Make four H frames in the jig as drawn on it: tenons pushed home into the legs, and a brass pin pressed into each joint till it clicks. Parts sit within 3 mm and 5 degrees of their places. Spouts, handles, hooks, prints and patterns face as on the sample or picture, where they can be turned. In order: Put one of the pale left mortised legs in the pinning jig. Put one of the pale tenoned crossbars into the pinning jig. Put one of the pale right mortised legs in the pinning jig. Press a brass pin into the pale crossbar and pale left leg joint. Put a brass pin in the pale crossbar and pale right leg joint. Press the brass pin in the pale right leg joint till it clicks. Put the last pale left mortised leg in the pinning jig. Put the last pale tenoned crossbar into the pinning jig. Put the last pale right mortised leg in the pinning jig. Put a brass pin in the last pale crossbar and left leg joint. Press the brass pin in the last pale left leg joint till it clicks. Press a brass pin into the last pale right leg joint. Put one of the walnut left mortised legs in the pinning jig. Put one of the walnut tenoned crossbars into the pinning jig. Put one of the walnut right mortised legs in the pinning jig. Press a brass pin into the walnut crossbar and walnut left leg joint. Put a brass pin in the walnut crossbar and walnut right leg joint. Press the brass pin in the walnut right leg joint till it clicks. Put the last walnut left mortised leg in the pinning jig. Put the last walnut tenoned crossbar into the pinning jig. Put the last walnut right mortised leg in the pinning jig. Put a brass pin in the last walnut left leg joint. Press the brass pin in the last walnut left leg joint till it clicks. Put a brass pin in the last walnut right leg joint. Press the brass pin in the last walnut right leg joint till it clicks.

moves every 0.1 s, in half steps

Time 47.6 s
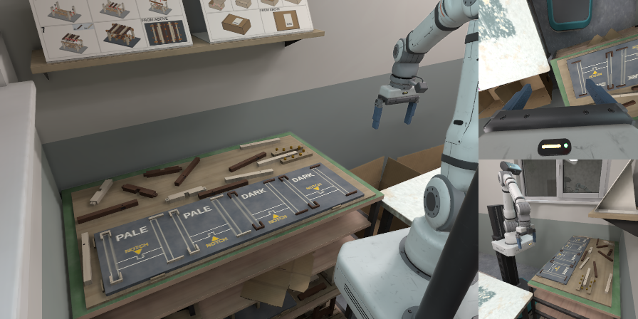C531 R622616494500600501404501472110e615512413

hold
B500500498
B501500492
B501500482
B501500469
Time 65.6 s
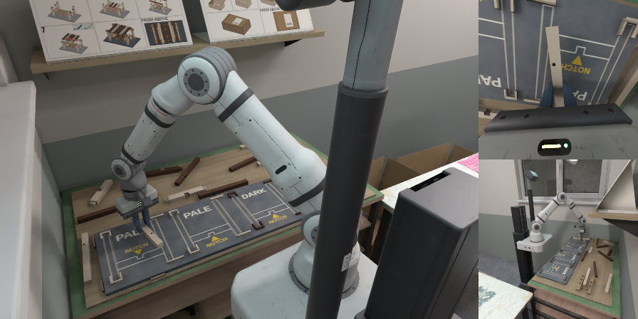C531 R422674437500600501425501434016e482550412

R420502418500530502500
R428506428500528502500
R440510439500524502500
R459512458500516500500
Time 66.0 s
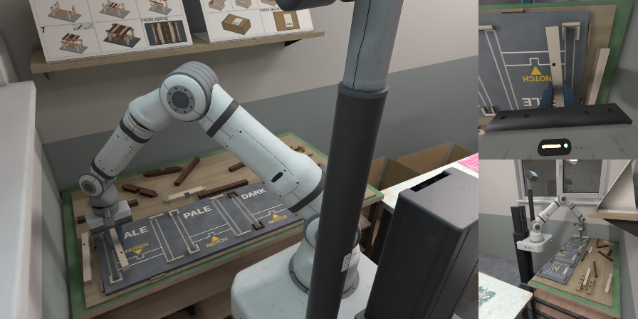C531 R408675422500600501413500450016e475555405

R475510476500510500500
R492508492
hold
hold
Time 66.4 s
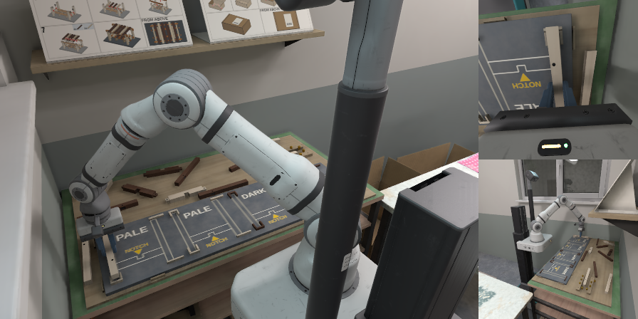C531 R404677419500600501411500454016e472557403

R500500500
hold
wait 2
R500506502500500502500
R497512503
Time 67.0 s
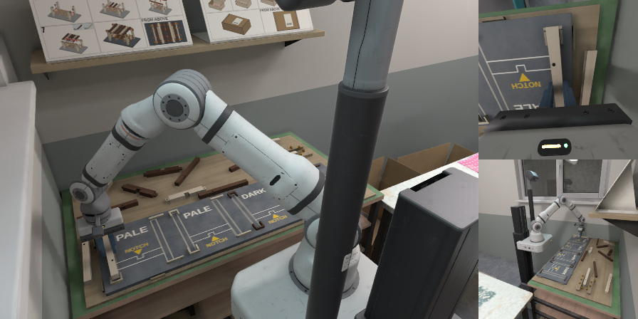C531 R404677419500600501411500454016e472558403

R499518504
R500516502
R500514500
R500512500500500500510
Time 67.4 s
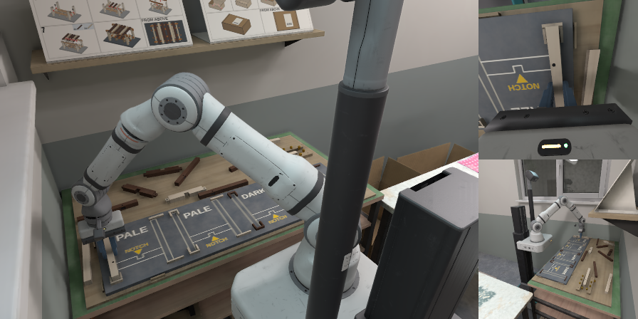C531 R404680420499600500411500454016e471560404

hold
hold
hold
hold
hold
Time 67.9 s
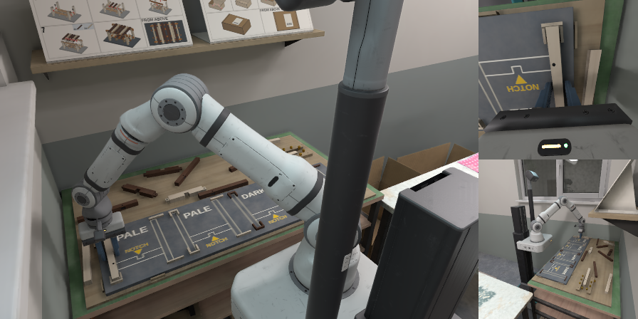C531 R404681420499600500411500454026e470560404

R500482500
R499466504
R492454519501504502500
R481456539505508503506
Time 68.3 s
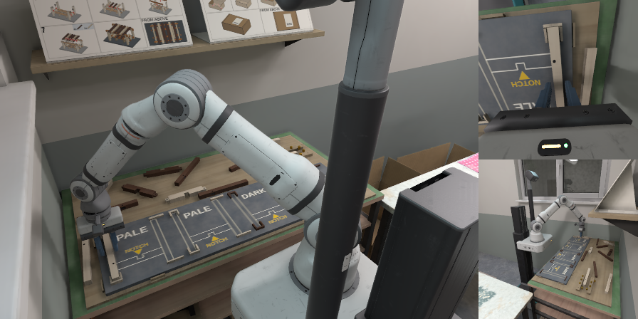C531 R404676421499600501411499455026e472557404

R468472567509516504500
R459488587511520507500
R453500598510522509500
R452502602512522509500
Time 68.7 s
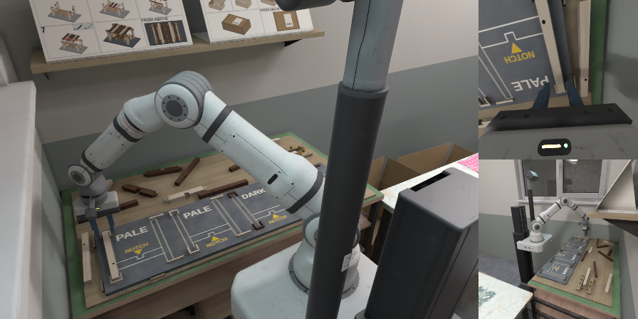C531 R396672437495600507406498466032e471561410

R452500602512522509500
R452500600512524509500
R452500602512524511500
R452500600512522511500
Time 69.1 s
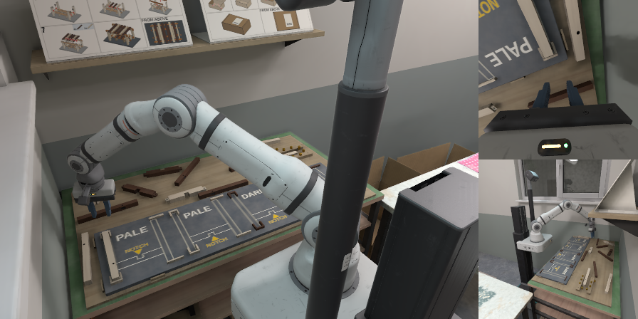C531 R387672455492599515402495480032e467571418

R452500600512522511500
R452500600511522513500
R450500599511522513500
R452502600511522513500
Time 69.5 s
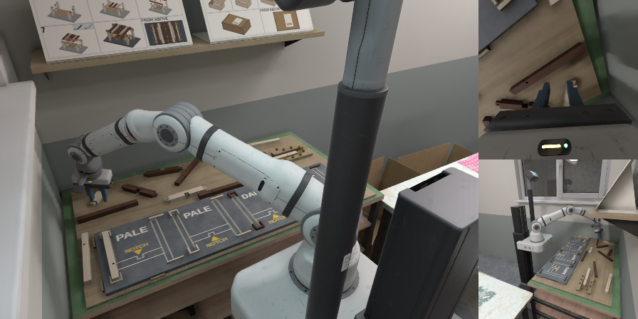C531 R376672478487596525401487497032e463585426

R457506589509520512500
R464512576507516512500
R474512551506510508500
R485512529505506505500
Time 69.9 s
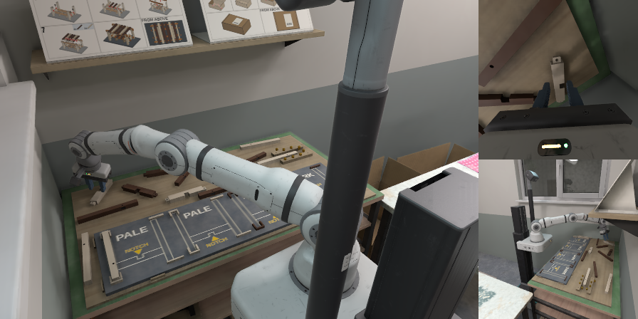C531 R369674494483593532402480508032e460606432

R493506511
hold
R500500500
hold
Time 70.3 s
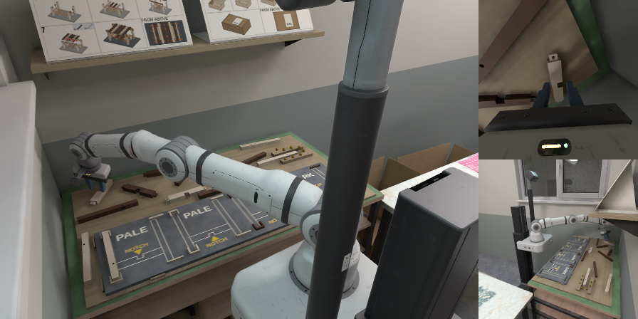C531 R368675495483593533403479509032e460609432

hold
hold
R498512500
R496526499
R498536500
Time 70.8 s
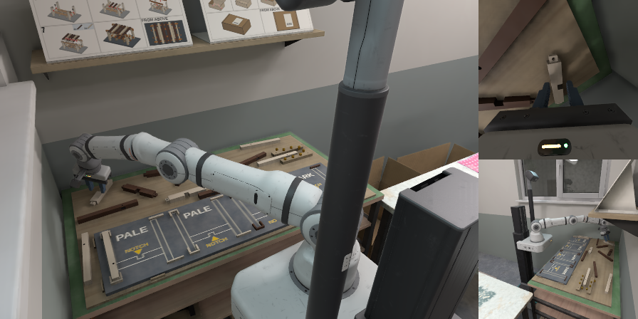C531 R368677495483593533403479509032e459611433

R500530500500500500467
R500520500
R500510500
R500508500
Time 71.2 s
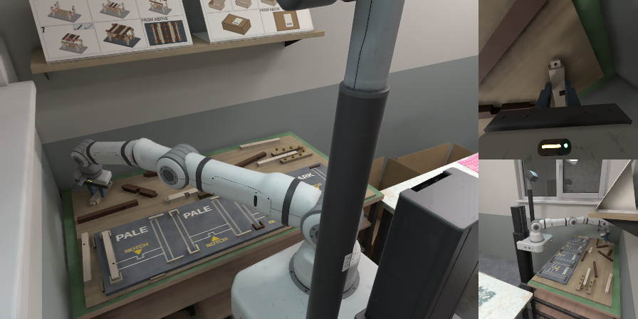C531 R368681495483593533403479508025e459615433

hold
hold
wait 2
R500490500
R503472497
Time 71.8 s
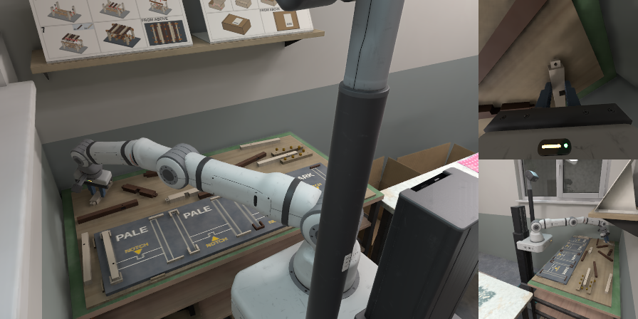C531 R368681495482593533403479508025e459614433

R512454482498506500500
R525448463496512499500
R543462438493522496500
R558484419491528494500
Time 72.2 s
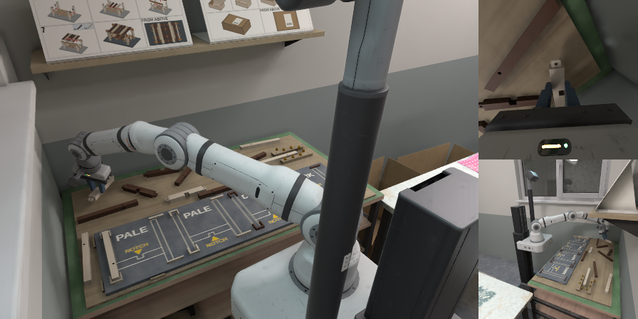C531 R371673490485593532403479514024e461595429

R566498411489532493500
R569498407489534493500
R569500407491534494500
R569500407492534492500
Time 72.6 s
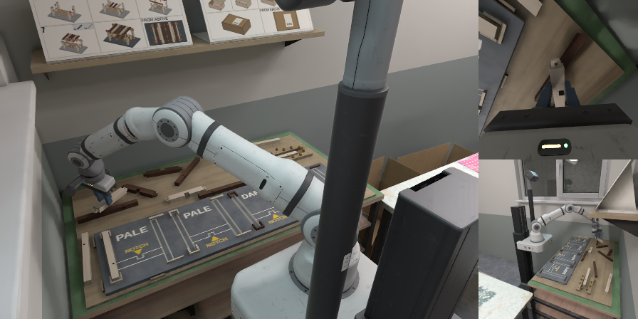C531 R386672470496596528409485540024e465576421

R569500407494534492500
R569500407494534492500
R567500407494534490500
R567500407494534490500
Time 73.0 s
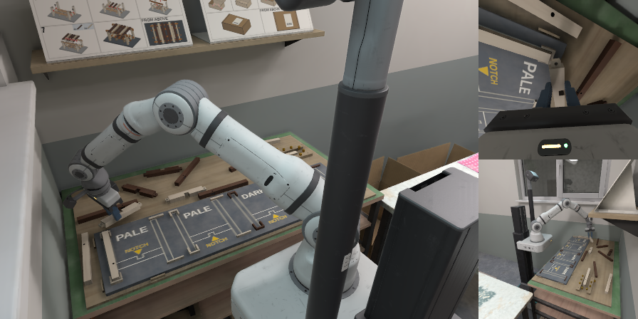C531 R400672451507597523421491560024e469565413

R567500407496536491500
R567500407498534491500
R567500407498534489500
R566502411500534490500
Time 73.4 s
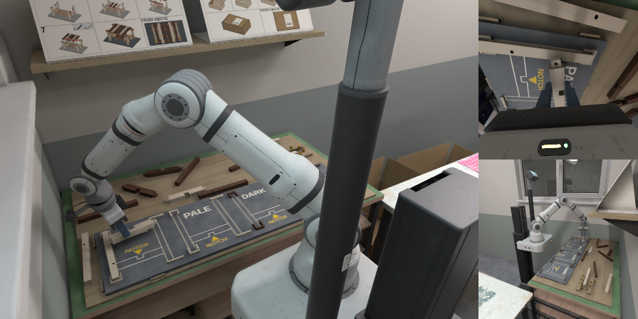C531 R413672432517597519437496578024e473557404

R558506419500530490500
R549510431500524492500
R534514452499518494500
R521512472501510496500
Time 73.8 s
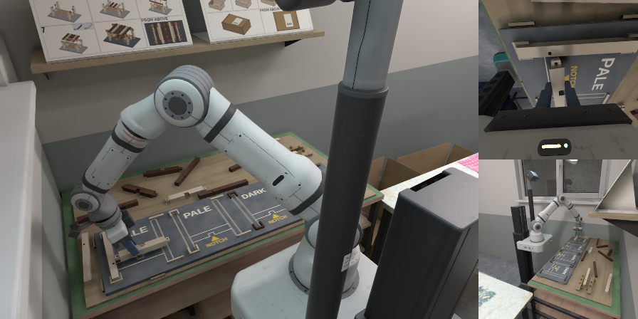C531 R424674418526595515452499588024e474554398

R509506490500504498500
R501502496
R500500500
R500502500
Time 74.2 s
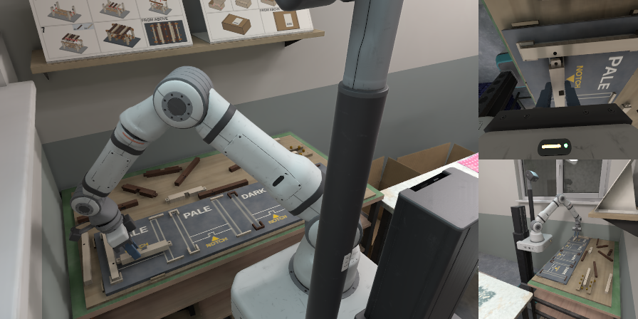C531 R425675417527595515454499589024e474555398

hold
hold
hold
R500494500
R500490500
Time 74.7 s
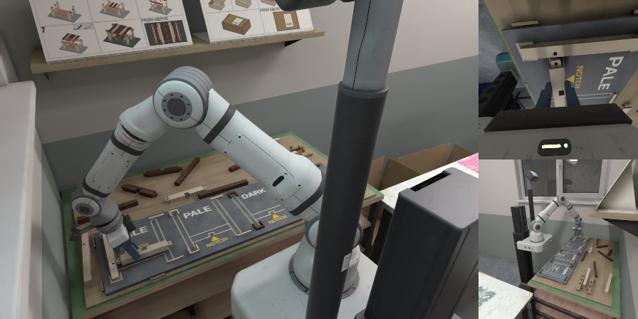C531 R425676417527595515454499589024e474555398

R500490500505498503500
R500492500509498506500
R500496500511498507500
R500498500509498504500
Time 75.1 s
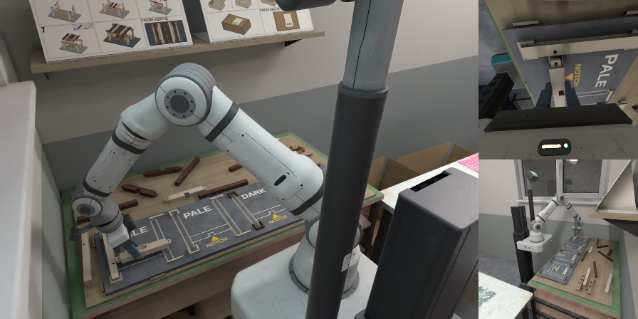C531 R424674417524595520453494588024e475553396

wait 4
R500500500
hold
hold
R500512500
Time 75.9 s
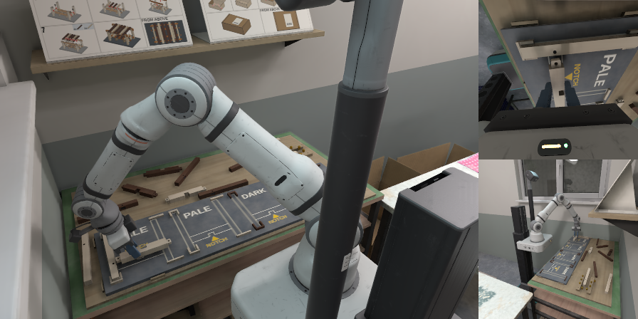C531 R424674417523595522452491587024e475553395

R500524500
R498526500
R496516499
R493506496
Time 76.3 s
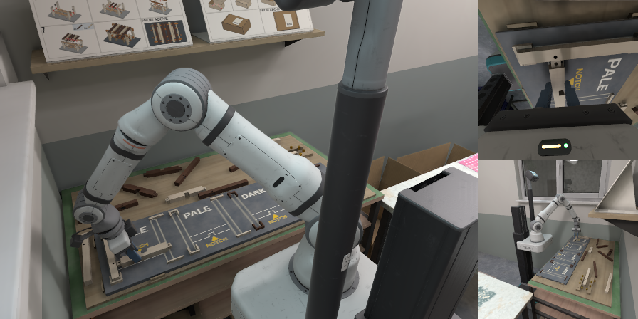C531 R424678417523595522452491587024e473555396

R487502493
R482502490
R478502487
R471502485
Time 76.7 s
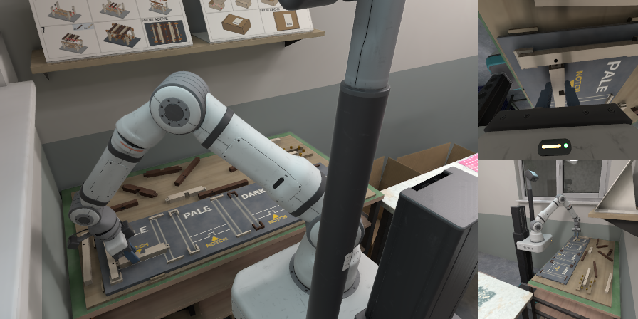C531 R423678416524594523453491588024e471557395

R471502485
R476502488
hold
R491502496
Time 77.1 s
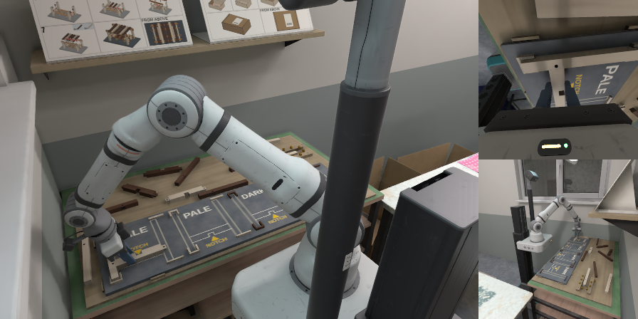C531 R421678415525594523453492588024e470558394

R498502500499498506510
R500502500
hold
hold
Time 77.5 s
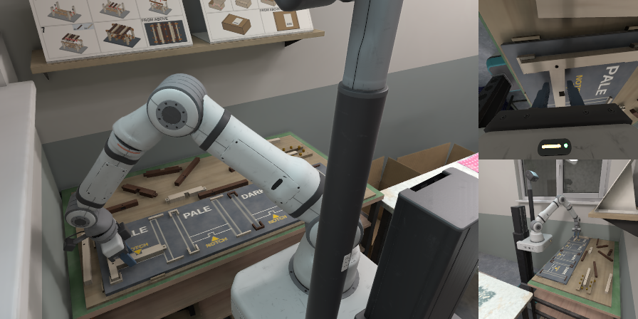C531 R421679415523595522452491587034e471557394

hold
hold
hold
hold
R500486500
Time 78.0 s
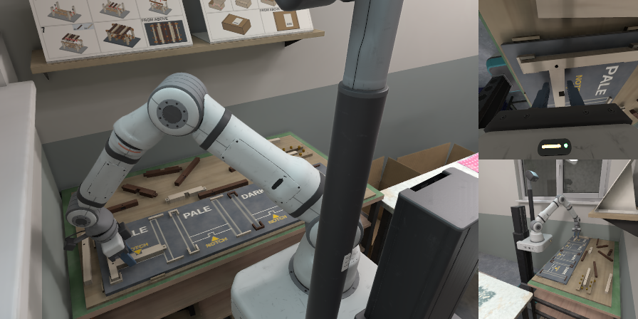C531 R421679415523595522452491587034e471557395

R503474505
R512468519
R523472540500502500495
R538482568
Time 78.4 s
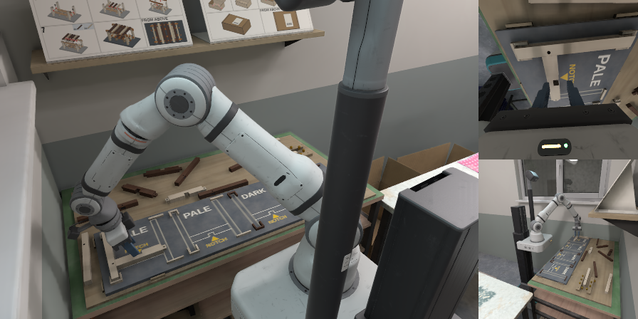C531 R423673419523595522452491587034e475553396

R551494592502502500500
R558500604
R558500604502502500500
R558498604504502501500
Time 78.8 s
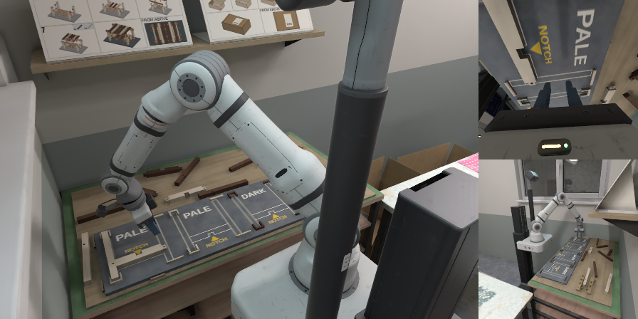C531 R434673438522595523453490588029e481549407

R558498604504502501500
R558500604
R558500606502502500500
R558498606504502501500
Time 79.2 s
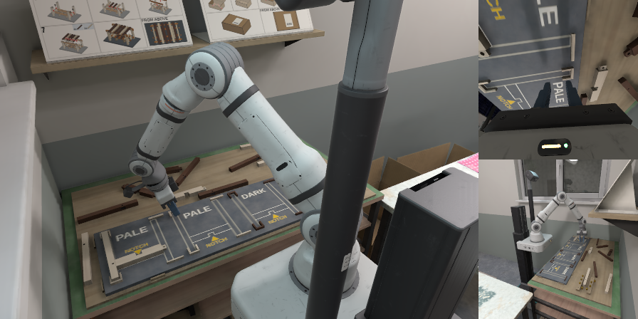C531 R446673460522595524455488588029e487548418

R558498604504502501500
R558498604502502500500
R558500604502502500500
R558500604504502501500
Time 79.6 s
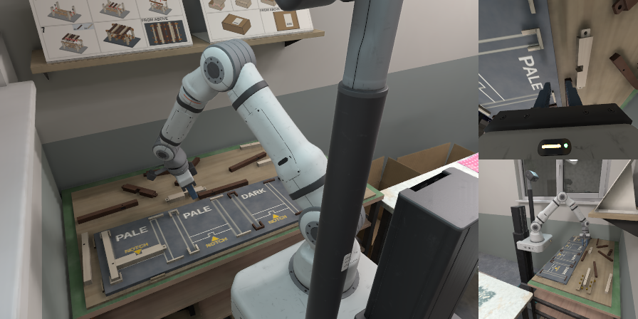C531 R459672484522594525456487589029e493548429

R558500604504502501500
R558498604
R558500606502502500500
R556498605504502501500
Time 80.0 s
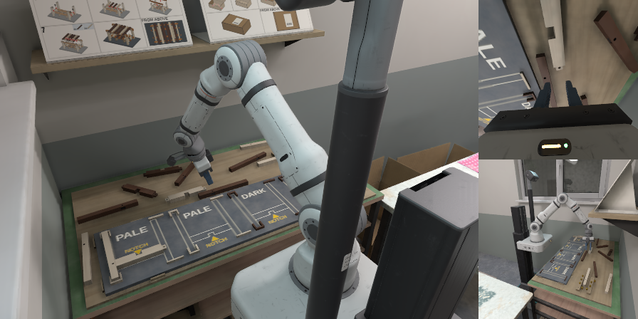C531 R471672505522594526458485589029e500551439

R558500604504502501500
R558500604504502501500
R558500604
R558498604502502500500
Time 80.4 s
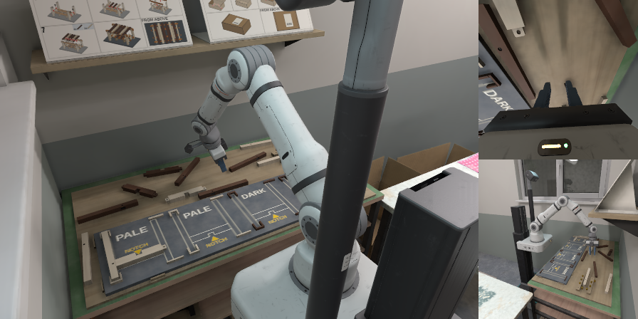C531 R483672526522594527459484590029e506556450

R558498604502502500500
R558498606504502501500
R558500604504502501500
R558500604504502501500
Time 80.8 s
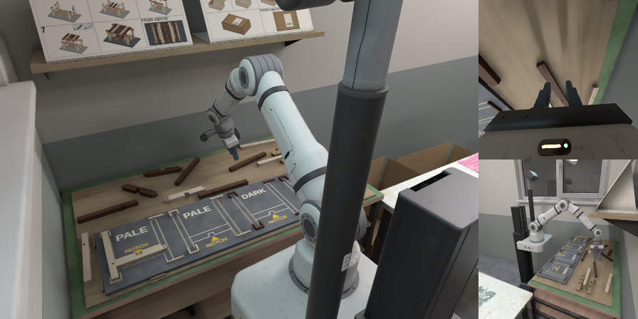C531 R495672548522594528461482590029e512564461

R558500604504502501500
R558500606
R558500606502502500500
R558500604502502500500
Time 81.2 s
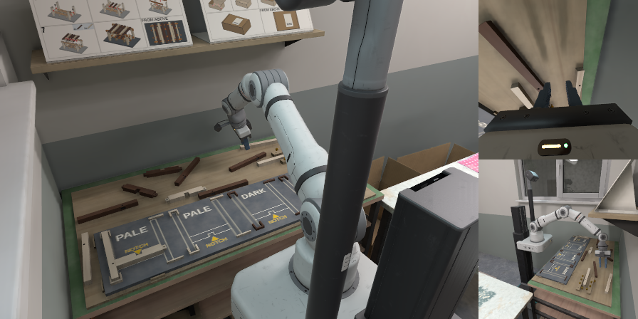C531 R506672569522593529462481591029e519576471

R557502601504502501500
R551506592504502501500
R542510577
R529512554
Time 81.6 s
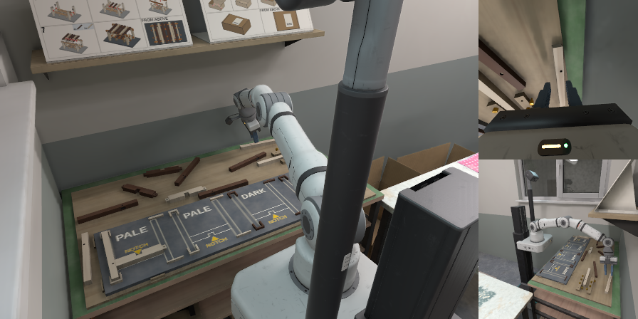C531 R516673585522593529463480591029e524596480

R516510530504500501500
R507504512
hold
R500500502500500500500
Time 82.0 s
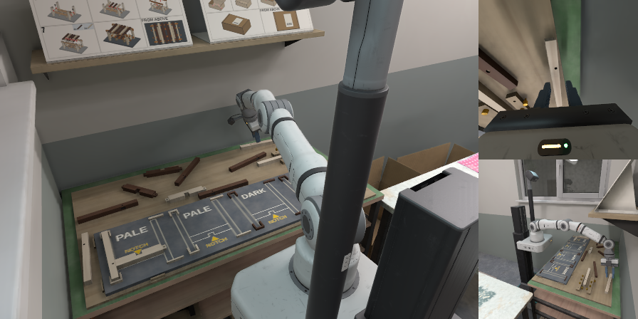C531 R518675589521593531463478591029e526602482

hold
hold
hold
R500500498
hold
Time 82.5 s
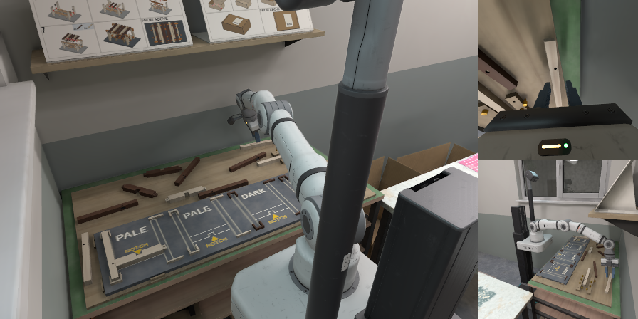C531 R518675589521593530463479591029e525603482

R500506498
R500518498
R500528498
R502532500
